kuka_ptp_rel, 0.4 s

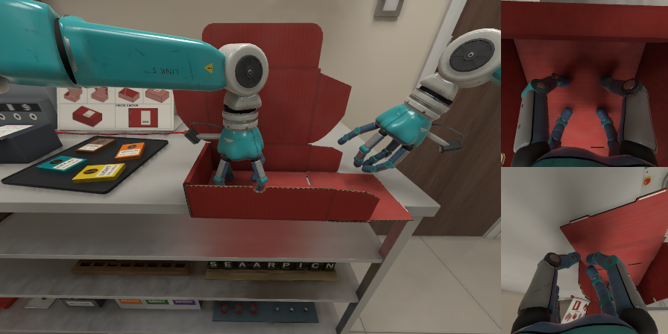R joints 49 54 -50 88 -96 66 103, 525 -243 846, 16 40 -90, -41 86 31, 16, tips 0 -17 124, 13 0 123, 0 13 124, -73 0 123. L joints 73 14 -72 66 -108 84 109, 490 17 815, 0 0 -100, 71 70 0, 60, tips 0 37 123, 37 0 123, 0 -37 122, -36 0 122. Torso joints 440. Base. Head 0 32. Camera 165 0 1055, 85 0 -52, 0 -100 0

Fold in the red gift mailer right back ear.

R: PTP_REL {A1 -1.62, A2 -1.68, A3 3.54, A4 -7.84, A5 8.69, A6 -0.53, A7 -17.23}
R: GRIP(12.5)
R: SET_thumb({thumb_x 0.0, thumb_y 1.3, thumb_z 1.3})
R: SET_index({index_x 4.4, index_y 0.0, index_z 1.9})
R: SET_middle({middle_x 0.0, middle_y 5.0, middle_z 2.0})
R: SET_ring({ring_x 10.0, ring_y 0.0, ring_z -1.8})
L: SET_middle({middle_x 0.0, middle_y 0.1, middle_z 1.0})
L: SET_ring({ring_x -1.0, ring_y 0.0, ring_z 1.1})
